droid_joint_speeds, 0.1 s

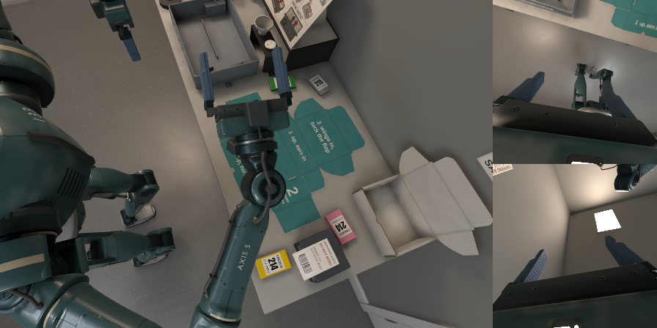R joints 98 48 -81 96 25 30 -93, 504 -47 1332, 16 92 36, -99 14 8, 110. L joints -13 130 39 118 -46 88 -134, 332 252 1143, 0 0 -100, 0 -100 0, 110. Torso joints 370. Base. Camera 378 -329 1682, 18 30 -94, 93 -36 7

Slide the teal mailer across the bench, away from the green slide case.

[-0.32, 0.49, 0.25, 0.34, 1.19, -0.99, 0.44, 0.00, 0.00, 0.00, 0.00, 0.00, 0.00, 0.00, 0.00, 0.00, -0.001, 0.000, 0.000, 0.00]
